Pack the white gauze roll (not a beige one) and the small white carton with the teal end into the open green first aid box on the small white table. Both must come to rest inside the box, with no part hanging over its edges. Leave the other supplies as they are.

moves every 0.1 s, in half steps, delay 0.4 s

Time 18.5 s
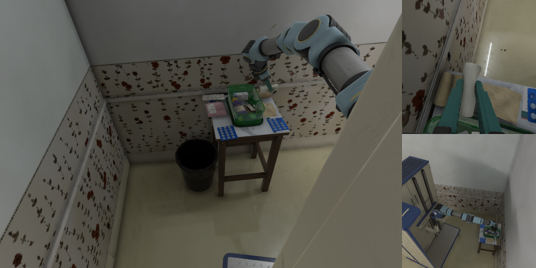C544 R577651490545584529525520405021e573561395

R436502414487512499500
R436504417486512498500
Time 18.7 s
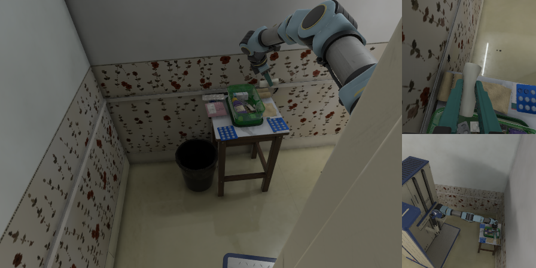C544 R573645486547585525522517404021e574553394

R441516425487510499500
R452526438490510499500e477514503
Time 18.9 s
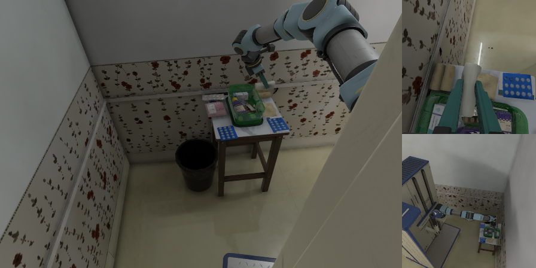C544 R567643477549585520518512402021e572548394

R468528456491508497500
R479524472
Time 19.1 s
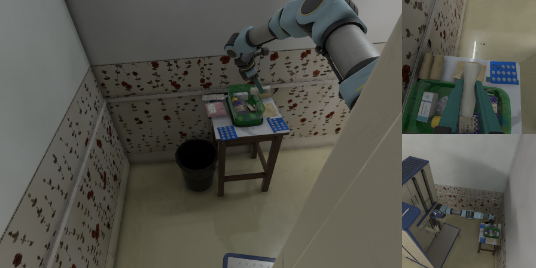C544 R558644466550586512513506401021e569544394

R491512489497502500500
hold
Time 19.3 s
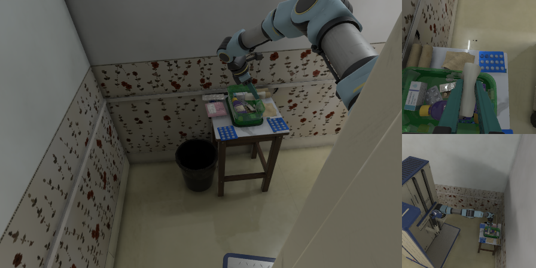C544 R554646461551586508510503401021e567544394

R500500500
hold
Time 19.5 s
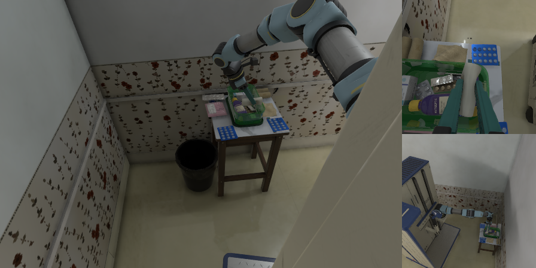C544 R550650456552585504508500400021e565547394

hold
hold
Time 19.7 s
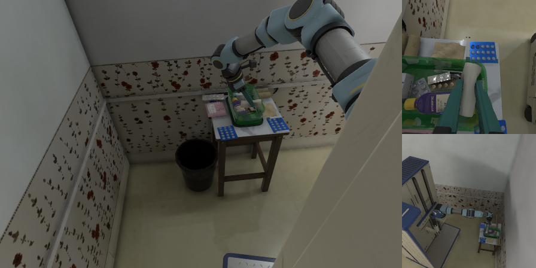C544 R550650456552586504507500400021e564548394

hold
hold
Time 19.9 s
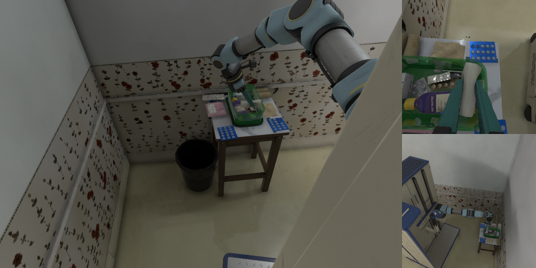C544 R550651456552586504507500400021e564548394

hold
hold
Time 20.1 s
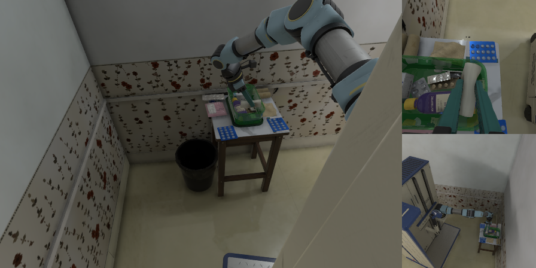C544 R550651456552586504507500400021e564548394

hold
hold
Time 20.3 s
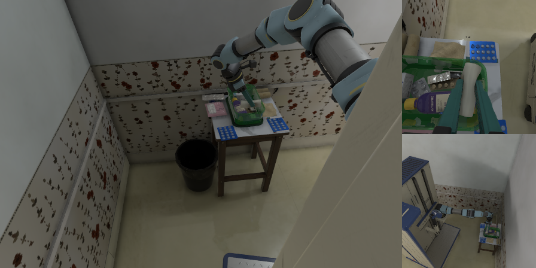C544 R550651456552586504507500400021e564548394

hold
hold
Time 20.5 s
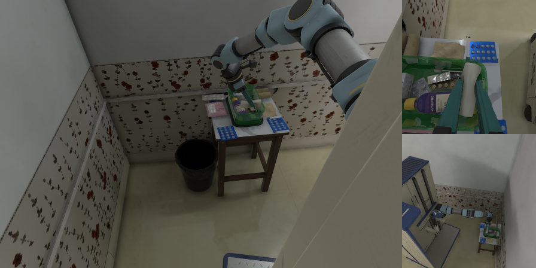C544 R550651456552586504507500400021e564548394

hold
hold
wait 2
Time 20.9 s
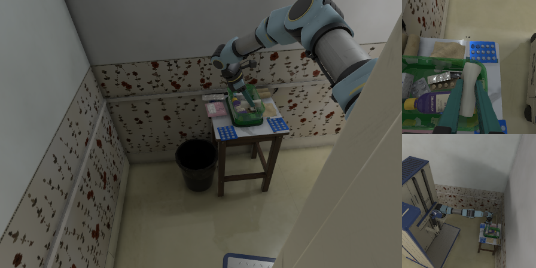C544 R550651456552586504507500400021e564548394

hold
hold
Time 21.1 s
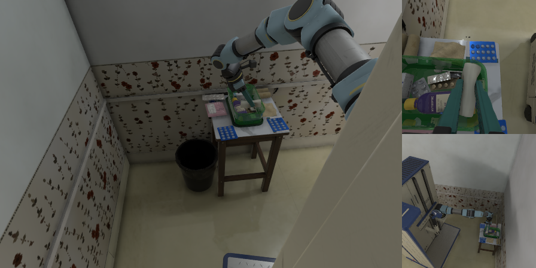C544 R550651456552586504507500400021e564548394

hold
hold
